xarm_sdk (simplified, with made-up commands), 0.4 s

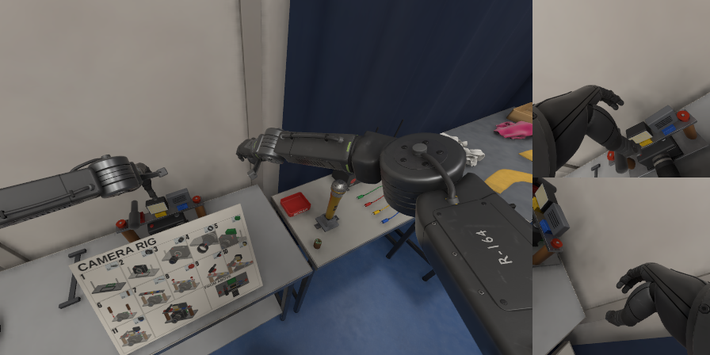R 660 124 1104, 36 0 -93, 55 81 21, 40, tips 13 13 105, 20 66 105, 5 66 106, -8 34 56, -18 33 50. L 524 389 1102, 19 0 -98, -80 -58 -16, 69, tips 12 2 105, 20 -80 106, 6 -80 105, -8 -34 56, -18 -33 50. Base. Camera 136 12 1554, 71 8 -70, 11 -99 0
right.set_servo_cartesian([660.4, 124.0, 1104.4, 167.1, 17.0, 142.0])
right.set_gripper_position(426)
right.move_thumb(12.8, 13.0, 104.7)
right.move_index(19.8, 65.9, 105.1)
right.move_middle(4.8, 66.2, 105.6)
right.move_ring(-8.3, 33.5, 55.6)
right.move_little(-17.6, 32.6, 50.3)
left.set_servo_cartesian([524.3, 389.4, 1102.2, -171.0, -6.4, -54.9])
left.set_gripper_position(730)
left.move_thumb(12.3, 1.6, 104.6)
left.move_index(20.2, -80.2, 105.6)
left.move_middle(5.6, -80.3, 105.1)
left.move_ring(-8.2, -33.7, 55.6)
left.move_little(-18.0, -32.8, 50.4)
base.move(0.0, 0.0, 0.0)

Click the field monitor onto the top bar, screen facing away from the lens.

right.set_servo_cartesian([660.8, 123.4, 1104.0, 167.1, 17.0, 142.0])
right.move_thumb(12.8, 13.3, 104.6)
right.move_index(20.6, 66.0, 105.1)
right.move_middle(4.8, 66.1, 105.6)
right.move_ring(-8.3, 33.5, 55.5)
right.move_little(-17.4, 32.6, 50.4)
left.set_servo_cartesian([500.8, 395.8, 1119.5, -168.7, -11.8, -56.0])
left.set_gripper_position(731)
left.move_thumb(12.4, 1.6, 104.6)
left.move_index(20.1, -81.0, 105.4)
left.move_middle(5.6, -80.5, 105.1)
left.move_ring(-8.6, -33.7, 54.9)
left.move_little(-17.8, -32.8, 50.5)
base.move(0.0, 0.1, 0.0)
